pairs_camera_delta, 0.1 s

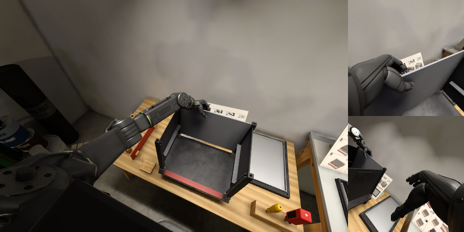R 525 247 390, -16 19 97, 7 -98 20, 81, tips 13 -10 103, 18 89 104, 3 90 105, -11 90 102, -24 88 86. L 175 -12 773, 55 73 40, -49 67 -55, 22, tips 13 -22 105, 17 -57 105, 4 -56 105, -10 -57 102, -24 -58 92. Base. Head 24 49. Camera 960, 0 -66 -75

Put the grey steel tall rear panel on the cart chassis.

R: position x=+0 y=+0 z=+0 rotation rx=-0.1 ry=+0.1 rz=-0.1 thumb thumb_x=+0 thumb_y=+0 thumb_z=+0 index index_x=+0 index_y=+0 index_z=+0 middle middle_x=+0 middle_y=+0 middle_z=+0 ring ring_x=+0 ring_y=+0 ring_z=+0 little little_x=+0 little_y=+0 little_z=+0 | L: position x=-12 y=-26 z=-31 rotation rx=+0.0 ry=+0.1 rz=-0.5 grip=+1 thumb thumb_x=+0 thumb_y=+0 thumb_z=+0 index index_x=+0 index_y=+1 index_z=-1 middle middle_x=+0 middle_y=+1 middle_z=+0 ring ring_x=+0 ring_y=+0 ring_z=+0 little little_x=+0 little_y=+0 little_z=+0 | base forward=+0 left=+0 turn_left=+0.0 | head pan=-0.1 tilt=+0.0
